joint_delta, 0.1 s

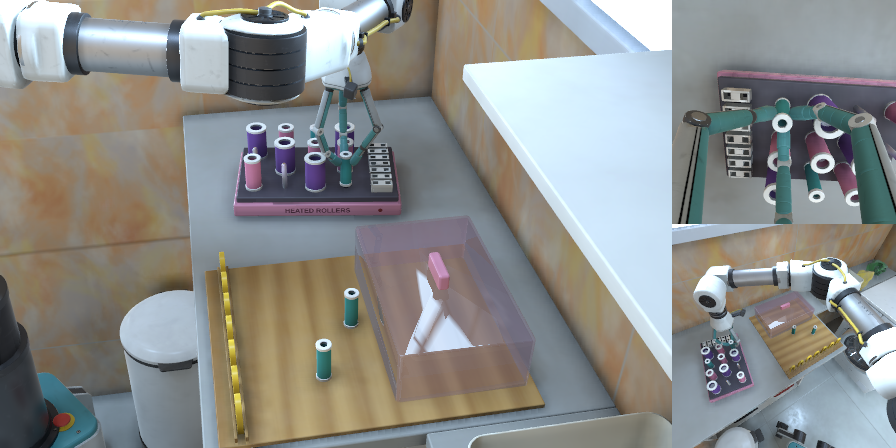R joints 89 55 -96 78 -90 82 93, 587 -341 922, 0 0 -100, -33 94 0, 16, tips 0 -16 199, 11 7 199, -13 7 199. Torso joints 391. Base. Camera -328 -1226 1678, 58 57 -58, 71 -71 0

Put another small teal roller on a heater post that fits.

R503499486500504488500485t500510497i486492494m512492495 B500500500
